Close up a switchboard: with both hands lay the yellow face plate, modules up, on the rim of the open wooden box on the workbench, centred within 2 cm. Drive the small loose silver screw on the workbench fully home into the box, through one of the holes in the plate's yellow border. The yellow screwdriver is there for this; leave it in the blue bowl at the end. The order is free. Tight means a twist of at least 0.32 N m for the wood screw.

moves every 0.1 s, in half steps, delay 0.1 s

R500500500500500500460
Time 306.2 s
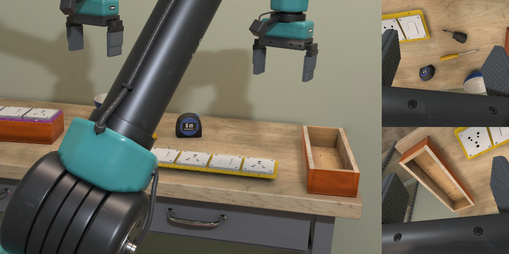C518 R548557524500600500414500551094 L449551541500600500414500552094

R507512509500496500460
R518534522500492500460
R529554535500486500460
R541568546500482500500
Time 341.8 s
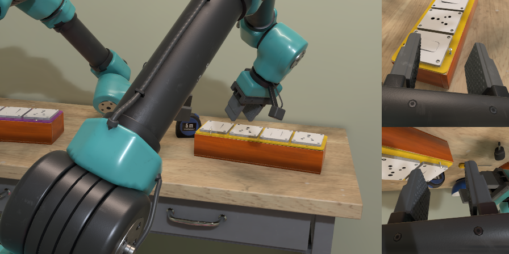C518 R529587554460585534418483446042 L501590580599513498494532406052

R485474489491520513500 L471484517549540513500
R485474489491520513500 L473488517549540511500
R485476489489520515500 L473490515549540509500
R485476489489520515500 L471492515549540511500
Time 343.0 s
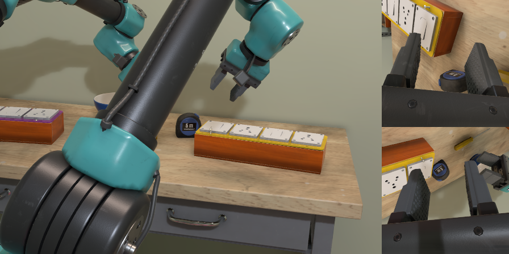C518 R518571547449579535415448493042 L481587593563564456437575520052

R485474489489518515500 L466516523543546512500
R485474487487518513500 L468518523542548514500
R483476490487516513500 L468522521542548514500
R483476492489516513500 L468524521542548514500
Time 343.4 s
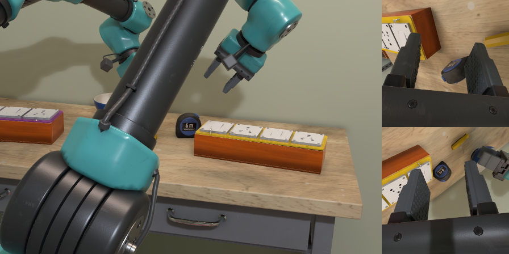C518 R515565544446576535421439509042 L474590598541583462447556564052

R485476491489516513500 L466526525540548516500
R487476489487516513500 L466526525538548518500
R487478489489514513500 L466530525538548518500
R487480491491512511500 L468532525538548520500
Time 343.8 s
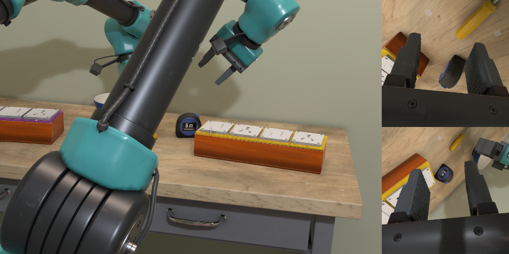C518 R511560542442573536430433524042 L466596604519596478471527592052

R489486495491510509500 L468540525534546521500
R491488495493508509500 L472548523530540519500
R493490495495508507500 L483552514519524512500
R493490495495506507500 L494546503
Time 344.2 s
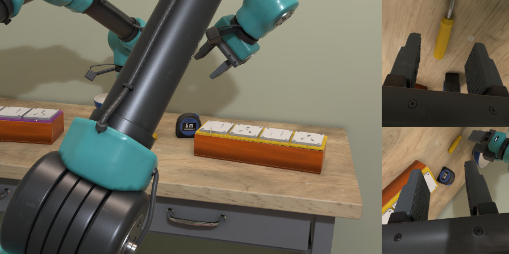C518 R509556541440571536437430533042 L460605609501600498501502600052

R496494498 L500528498
L500510498
L500500500
hold
L502502500
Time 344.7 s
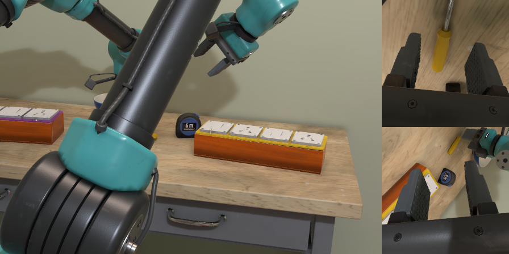C518 R509555541439571536439429536042 L459610609500600500502500600052

L510518499
L516534500
L514540501
L510542499
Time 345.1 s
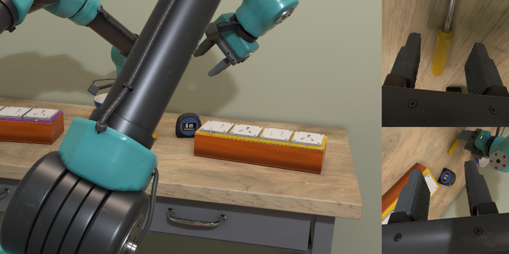C518 R509555541439571536439429536042 L462615609500600500502500600052

L506538499
L502532500
L500516500
hold
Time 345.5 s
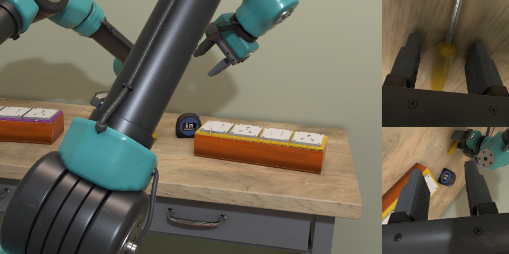C518 R509555541439571536439429536042 L463622609500600500502500600052

L500500500
L500500500500500500460
L500500500500500500460
L500500500500500500460
L500500500500500500460
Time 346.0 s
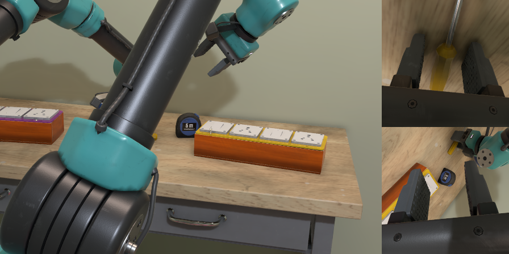C518 R509555541439571536439429536042 L463622609500600500502500600039

hold
hold
hold
hold
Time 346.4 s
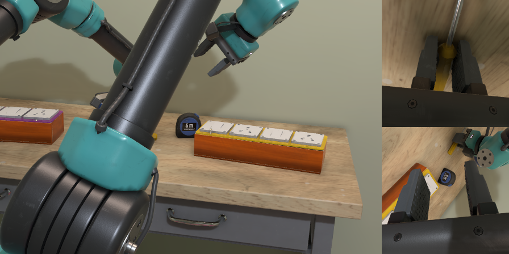C518 R509555541439571536439429536042 L463622609500600500502500600019

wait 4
L500496500
L500478500
L500458500
L500454500
L500460500
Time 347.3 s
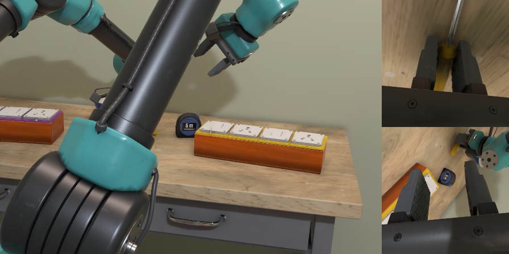C518 R509555541439571536439429536042 L463618609500600500502500600019

L500478500
hold
L500500502
hold
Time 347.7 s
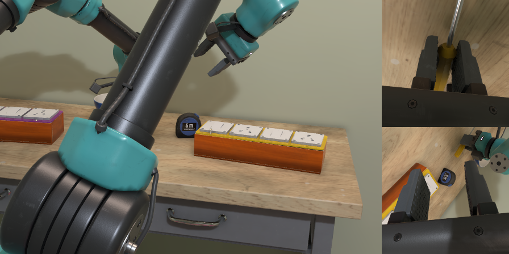C518 R509555541439571536439429536042 L463612609500600500502500600019

L500496498
L506482483497504494500
L517464466493510489500
L526446451488514483500
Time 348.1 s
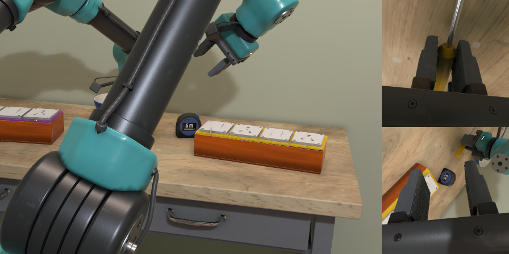C518 R509555541439571536439429536042 L463611608502600499503501600019

L531436441486516479500
L534432432486518477500
L537434428485520473500
L539438424487520471500
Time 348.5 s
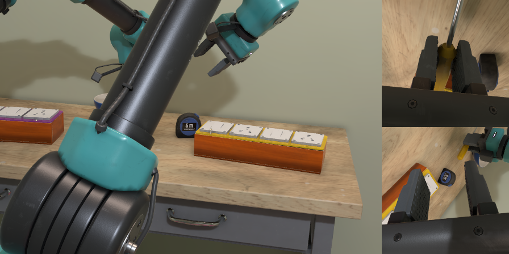C518 R509555541439571536439429536042 L469598595515598489515509598019

L539444422487520471500
R500500500500502500500 L541450420489520469500
L542454416491520465500
L544464413492518463500
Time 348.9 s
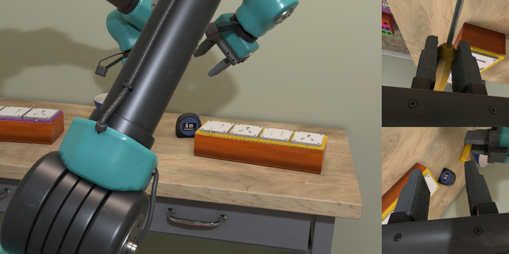C518 R509556541439571536439429536042 L478586578534591477533512594019

L546472411492518463500
L546480413495516464500
L543484422497512466500
L540478438500508476500
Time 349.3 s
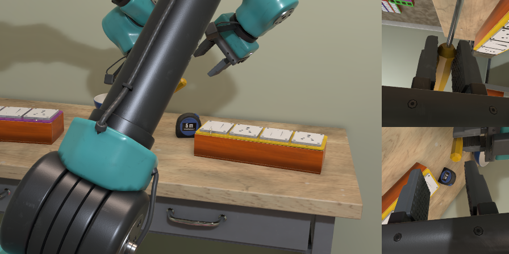C518 R509555541439571536439429536042 L487579559553578467547505588019

L536472458499504488500
L534470473
L527474483500500498500
L515484491
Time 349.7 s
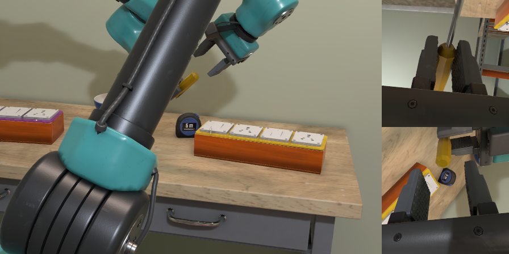C518 R509555541439571536439429536042 L495574549561571464551500586019

L504494498
hold
hold
R490514505
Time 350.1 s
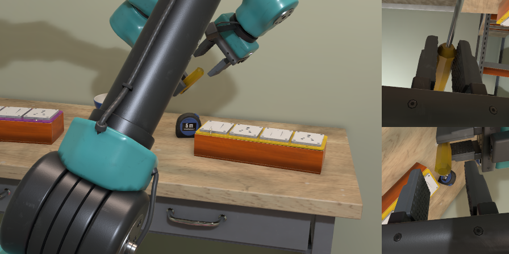C518 R509555541439571536439429536042 L497572547561571464551500586019

R479530510
R473536515
R473532517
R475530514
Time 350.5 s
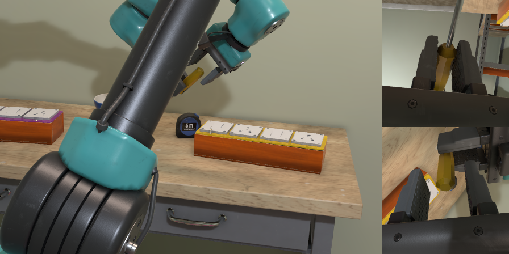C518 R504561543439571536439429536042 L497572547561571464551500586019

R479526512
R487514507
hold
hold
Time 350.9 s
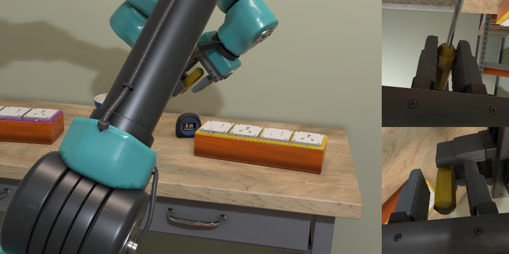C518 R500566545439571536439429536042 L497572547561571464551500586019

R500500500500500500460
R500500500500500500460
R500500500500500500462
hold
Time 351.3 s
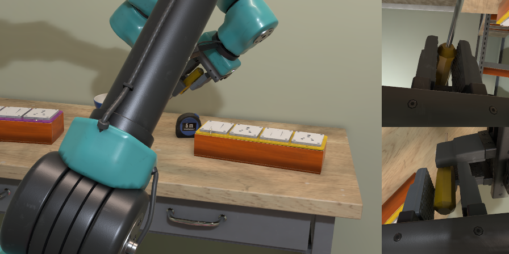C518 R500566545439571536439429536024 L497572547561571464551500586019

R500500500
hold
hold
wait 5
L500500500500500500527
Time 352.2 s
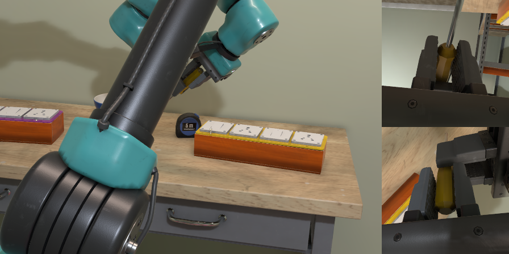C518 R501566545439570536440429536020 L497572547561570464551500586019

hold
hold
hold
hold
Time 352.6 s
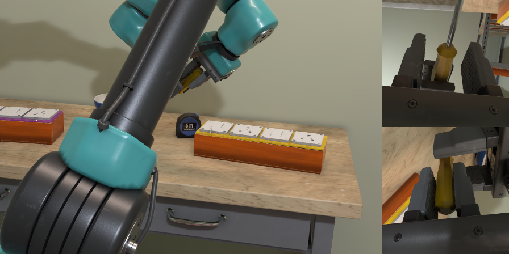C518 R500566545439571536439429536020 L497572547561570464551500586046

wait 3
L496496502
L490490505
L483480512500500502510
L474470519500498502500
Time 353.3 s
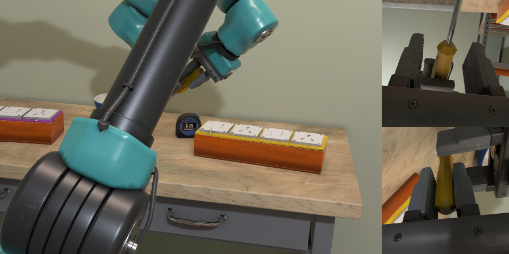C518 R500566545439571536439429536020 L496571548561570464551500586046

R506488499500498498500 L466464525500492504500
R518468498498496496500 L463464530499486510500
R526466520495488484500 L467478531499476514500
R528484558489474467500 L479502532500464518500
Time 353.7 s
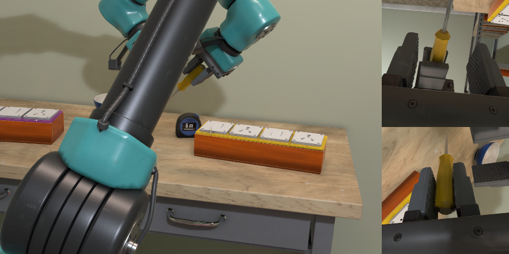C518 R502563545440572535438430536020 L489563553560573467546502589056

R526502584484468455500 L487528533500458520500
R527508594481472448500 L489544533502456520500
R527508594483480443500 L489554531504456516500
R527508594482486441500 L489562529503458510500
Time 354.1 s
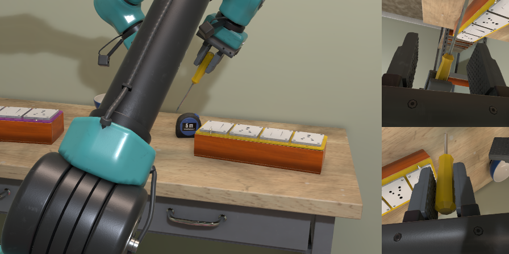C518 R509561561459590514414457527020 L485568561556582485516506598056

R524512582485492447500 L491566527503464506500
R518522565490498459500 L490568525502468504500
R512532541495500472500 L494558519502474502500
R504540518 L495544515502482500500
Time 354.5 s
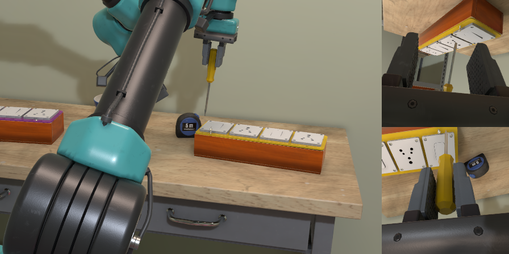C518 R515563578494600501403494524020 L483582567553585502488505599056

R500532504 L497528508502488500500
R500514500500500500500
R500504500 L500502500
hold
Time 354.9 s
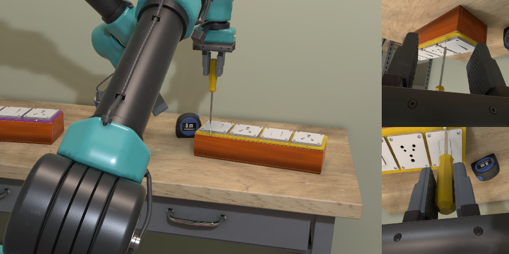C518 R515570580500600500403500524020 L483589569553585509478504597056

hold
R500500500500462500500
R500500500500424500500
R500500500500410500500
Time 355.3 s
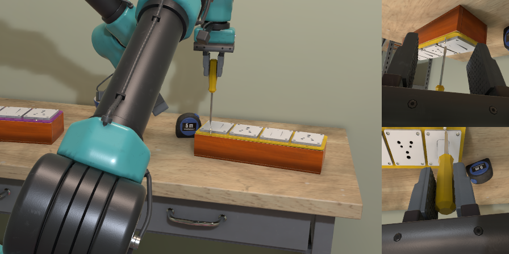C518 R515570580500600500400500504020 L483589569553585509478504597056

R500500500500412500500
R500498500500412500500
R500498500500412500500
R500500500500410500500
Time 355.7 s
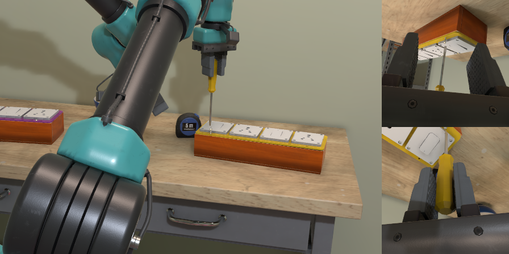C518 R515570580500600500420500441020 L483589569552585509478504597056

R500500500500410500500
R500500500500412500500
R500500500500418500500
R500500500500448498500
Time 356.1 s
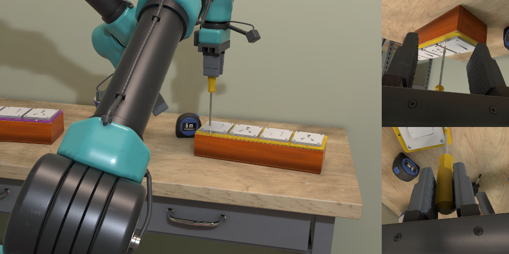C518 R515570580500600500474500403020 L483589569552585509478504597056

hold
R500500500500498500500
hold
L498500502500502500500
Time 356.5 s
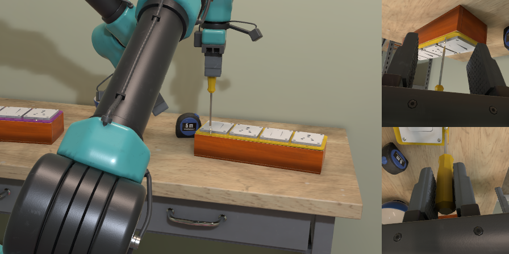C518 R515570580500600500489500401020 L483589569552585509478504597056

L496500516500514500500
L495502533500526500500
L494502547500538500500
R500498500500498500500 L493500557500548500500
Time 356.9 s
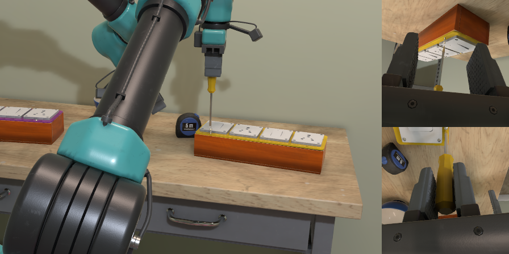C518 R515570580500600500489500401020 L482589574553585501492504600056

L498500562500552500500
L506500562500552500500
L509502557500552500500
L511502553500548500500
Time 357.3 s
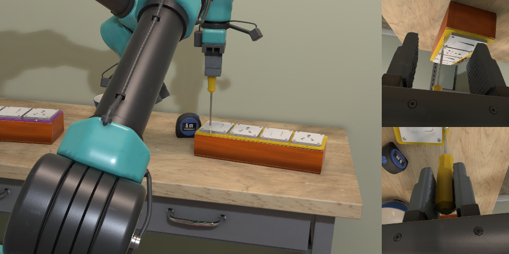C518 R515570580500600500490500401020 L482589587549585481531504595056

L512500539500536500500
L509502527500524500500
R500500500 L505500516500512500500
hold
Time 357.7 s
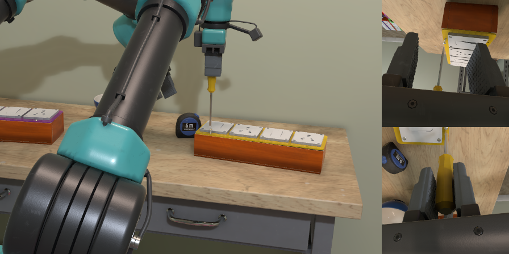C518 R515570580500600500490500401020 L484589595543585469553504585056

hold
hold
R500502500
R502504500
R504506502
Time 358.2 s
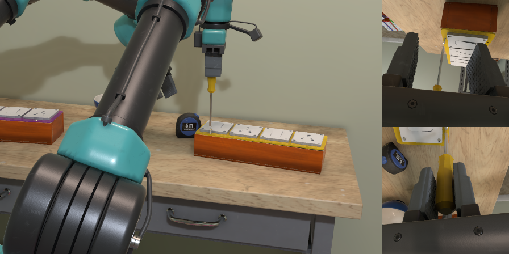C518 R515570580500600500490500401020 L485589595543585469554504584056

R502506502
R500506500
R500506500
R500506500
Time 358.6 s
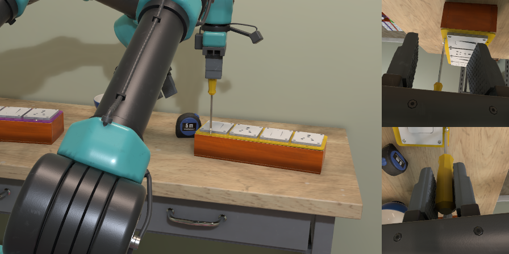C518 R516571580500600500490500401020 L485589595543585469553504584056

R500506500
hold
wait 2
R500502500500494500500
R500498500500488500500
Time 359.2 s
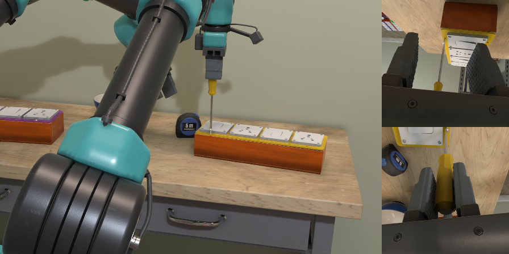C518 R516572580500600500490500400020 L485589595543585469553504584056

hold
R500502500
R500502498
R500502496
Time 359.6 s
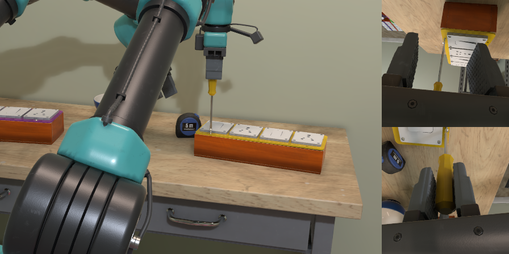C518 R516572580500600500495500400020 L485589595543585469553504584056

R500502496
R500502496498500500500
R500502500498504500500
R500500502498510500500
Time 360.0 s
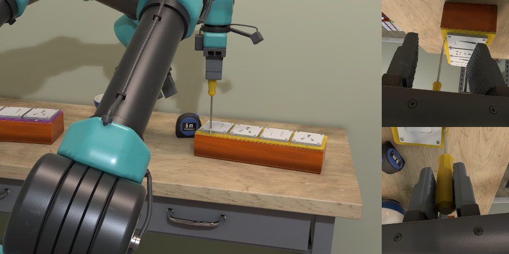C518 R516572579500600500494501400020 L485589595543585469553504584056

R500500504
R500500504
R500500504
R500500504
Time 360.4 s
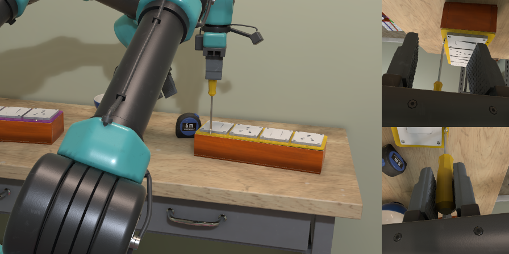C518 R516572580500600499490499400020 L485589595543585469553504584056

R500500502502506500500
R500500498504510500500
R500498498502508500500
hold
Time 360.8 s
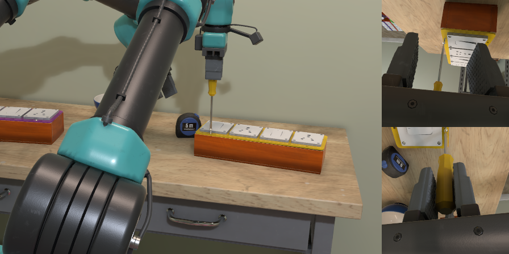C518 R516572580500600500486500401020 L485589595543585469553504584056

R500500498500500500500
R500500496
hold
R500502500
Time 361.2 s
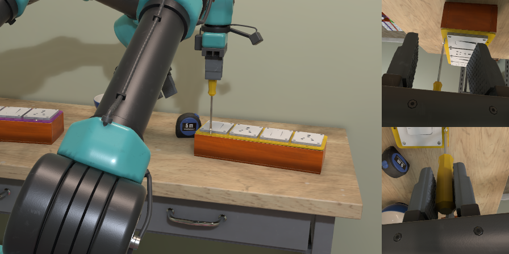C518 R516572580500600500485500401020 L485589595543585469553504584056

R500504502498504500500
R502506500500508500500
R502508500500506500500
hold
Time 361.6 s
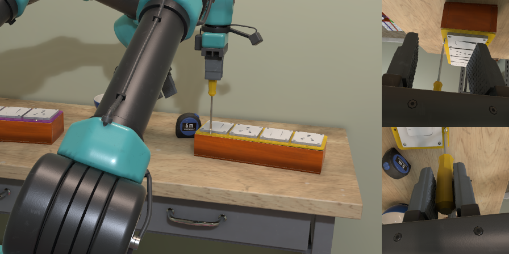C518 R516572580500600500482500402020 L485589595543585469553504584056

hold
hold
R498508500500544498500
R500508500500588498500
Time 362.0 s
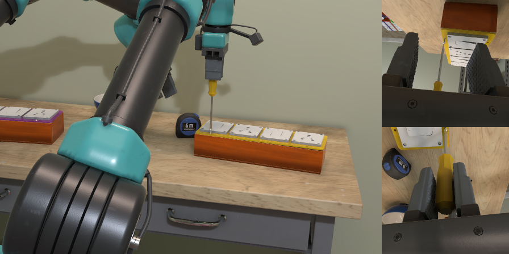C518 R516572580500600500477500403020 L485589595543585469553504584056

R502508498500604500500
R502508500500608500500
R498506498500606498500
R498506498500606498500
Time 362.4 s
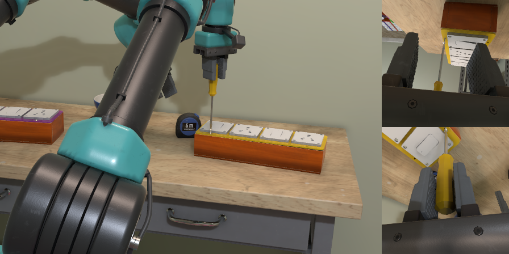C518 R516572579500600500416500445020 L485589595543585469553504584056

R500506498500606500500
R500506500500606500500 L500502500
R500506498500606500500
R500506498500600500500
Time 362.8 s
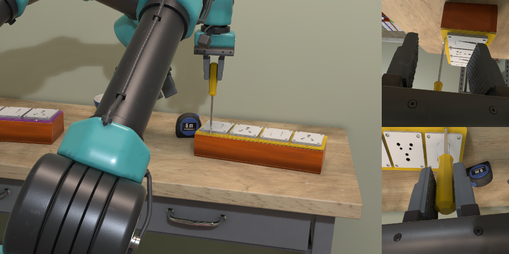C518 R515572579500600500402500520020 L485589595543585469553504584056

R500506498500564500500
hold
hold
hold
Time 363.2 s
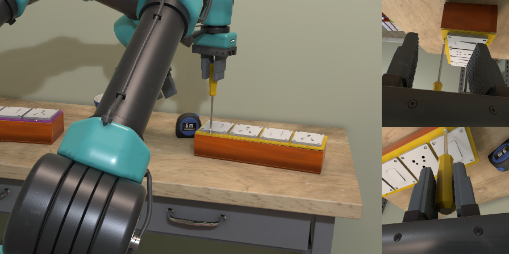C518 R515572579500600501416500554020 L485589595543585469553504584056

R500500502498496500500
R500494502498482500500
R500494502498448500500
R500496500500414500500
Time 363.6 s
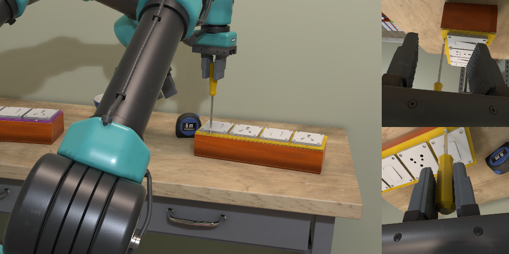C518 R515571579500600500410500544020 L485589595543585469553504584056

R500500500500398500500
R502498502500396500500
R502500502500394500500
R500500502500394500500
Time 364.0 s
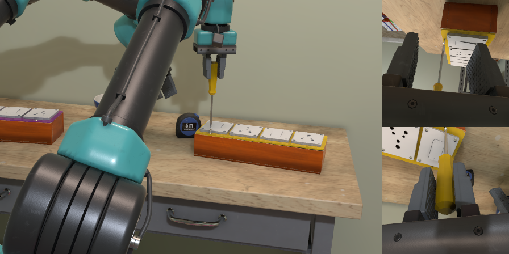C518 R515571580500600500404500470020 L485589595543585469553504584056

R500500502500394500500
R500500500500394500500
R500500500500394500500
R500500502500394500500
